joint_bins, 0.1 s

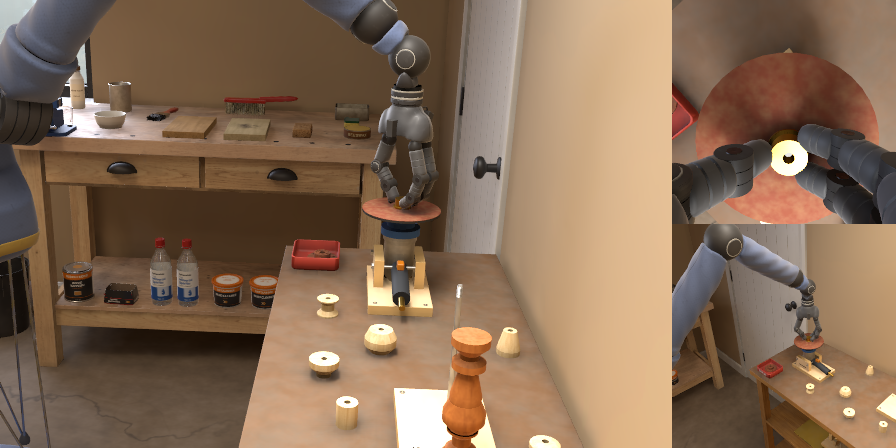R joints -13 146 -44 95 -22 48 -154, 489 -888 1054, 0 0 -100, -8 -100 0, 17, tips 0 -19 176, 15 19 178, -15 20 178. Torso joints 578. Base. Camera -795 -1697 1504, 76 57 -32, 61 -79 4

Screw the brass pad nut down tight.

134 122 133 127 114 126 162 3 128 130 127 128 127 127 128 127 128 128 128 128 128
